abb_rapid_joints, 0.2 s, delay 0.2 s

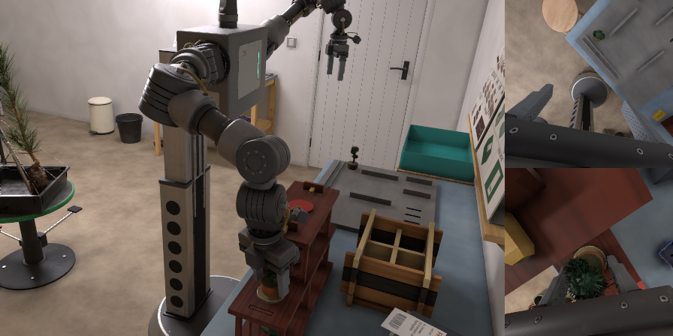R joints 105 75 -126 71 -66 22 -158, 431 -650 179, 8 20 -98, 91 -41 -1, 58. L joints 149 55 -123 135 -80 34 -166, 360 360 424, 0 0 -100, 50 -87 0, 110. Torso joints 883. Base. Camera 609 -1313 732, -30 87 -40, 94 34 4
T_ROB_R: MoveAbsJ [104.5,74.6,-126.5,70.8,-65.7,22.5,-157.6], vmax, fine, tool0;
T_ROB_R: g_MoveTo 58.3;
T_ROB_L: MoveAbsJ [148.6,55.0,-123.2,135.5,-80.2,33.8,-166.2], vmax, fine, tool0;
T_ROB_L: g_MoveTo 110.0;
Set_torso [882.7];
Set_base [0.0,0.0,0.0];

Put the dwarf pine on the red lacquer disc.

T_ROB_R: MoveAbsJ [109.1,75.4,-125.6,71.4,-71.3,21.6,-158.8], vmax, fine, tool0;
T_ROB_L: MoveAbsJ [148.6,55.0,-123.3,135.5,-80.2,33.8,-166.2], vmax, fine, tool0;
